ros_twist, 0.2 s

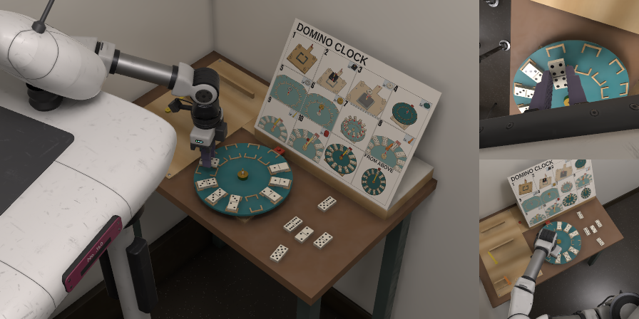R 628 -6 76, 0 0 -100, 98 21 0, 21. Base. Camera -527 -735 1422, 62 35 -70, 47 -88 -2

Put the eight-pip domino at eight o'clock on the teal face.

twist: {linear: {x: -0.002, y: 0.021, z: -0.072}, angular: {x: -0.02, y: -0.02, z: 0.12}}
gripper: {position: 0.000}
cmd_vel: {linear: {x: 0.000, y: 0.000}, angular: {z: 0.00}}
